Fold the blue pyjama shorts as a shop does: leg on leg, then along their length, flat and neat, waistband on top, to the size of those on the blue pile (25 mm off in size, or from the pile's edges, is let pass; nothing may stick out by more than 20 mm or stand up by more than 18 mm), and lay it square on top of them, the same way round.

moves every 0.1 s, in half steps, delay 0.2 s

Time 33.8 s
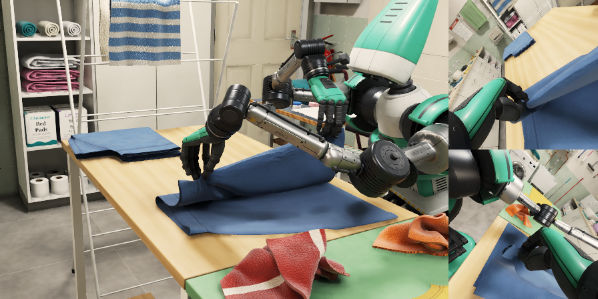C517 R571577555500600501542501409000t518549621i517562627m504553624r488551622l472552609e544570647 L493596512496600507556508418000t513450620i524445625m504442626r488449622l472447609e582581492

hold
hold
hold
hold
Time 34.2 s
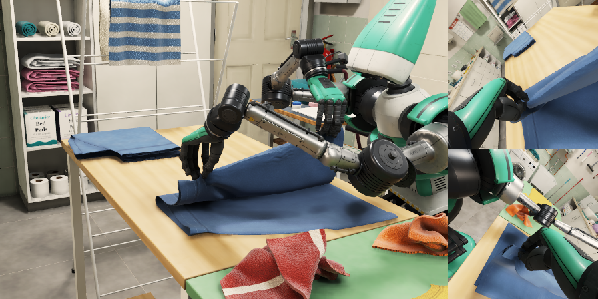C517 R571577555500600501542500409000t518549621i517562627m504553624r488551622l472552609e544571647 L492596513496600506556508418000t513450620i524445625m504442626r488449622l472447609e582581493

hold
hold
hold
hold
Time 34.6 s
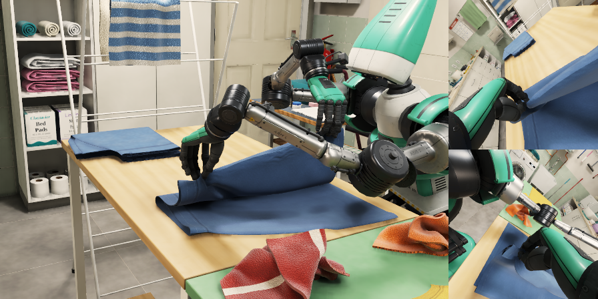C517 R571577555500600501542500409000t518549621i517562627m504553624r488551622l472552609e544571647 L492596513496600506556508418000t513450620i524445625m504442626r488449622l472447609e582581492

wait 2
R509506489503500503500 L503502495503502503500
R517512477505500503500 L506504489505504503500
R521518469508500503500 L508508485507506505500
R522520467510498505500 L509508486507506505500
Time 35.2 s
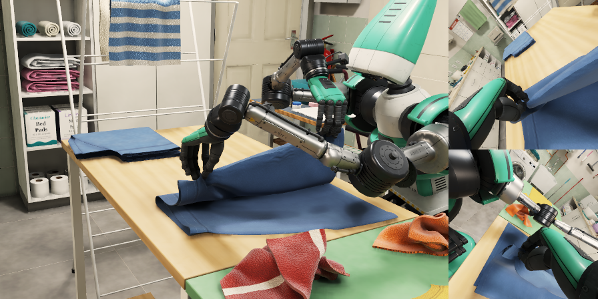C517 R572578554499600502542502409000t518549621i517562627m504553624r488551622l472552609e544570645 L493597513495600508555509417000t513450620i524445625m504442626r488449622l472447609e582582492

R523522469510498505500 L508510488508506503500
R525524468508500506500 L507510486510508505500
R524526466508500506500 L508512485510508505500
R525528465510498505500 L510514484508508506500
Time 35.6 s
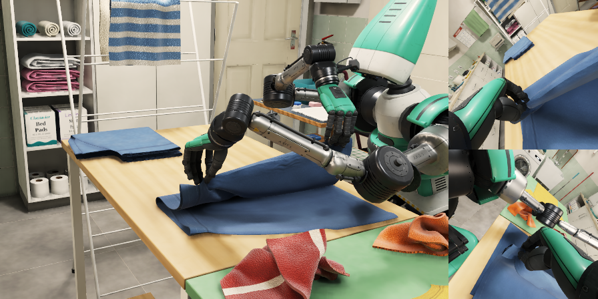C517 R576583547496600509543510410000t518549621i517562627m504553624r488551622l472552609e545568636 L494599510492599514551516416000t513450620i524445625m504442626r488449622l472447609e584584490

R525530465511498506500 L510514484508506506500
R525532465511500506500e514482456 L508516485511508506500
R524534466511500506500e515474463 L507514486511508506500
R523534469511500506500e518466463 L507516486510508505500
